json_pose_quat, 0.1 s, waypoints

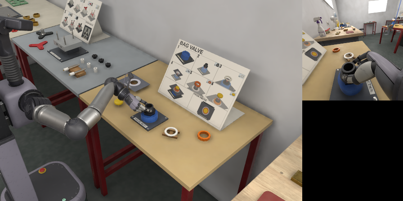R 466 -466 919, 72 -39 -57, -47 -88 1, 22, tips 13 15 105, 13 62 105, 5 38 53, -8 36 47. Base. Camera -240 -1303 1766, 53 61 -59, 75 -66 -1
{"arm": {"position": [0.466, -0.466, 0.919], "rotation": [0.114, 0.861, -0.212, 0.448], "gripper": 0.022, "thumb": [0.013, 0.015, 0.105], "index": [0.013, 0.062, 0.105], "middle": [0.005, 0.038, 0.053], "ring": [-0.008, 0.036, 0.047]}, "base": [0.000, 0.000, 0.000]}

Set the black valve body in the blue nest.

{"arm": {"position": [0.467, -0.466, 0.912], "rotation": [0.114, 0.861, -0.214, 0.447], "gripper": 0.007, "thumb": [0.014, 0.025, 0.103], "index": [0.014, 0.052, 0.104], "middle": [0.005, 0.037, 0.054], "ring": [-0.008, 0.035, 0.048]}}
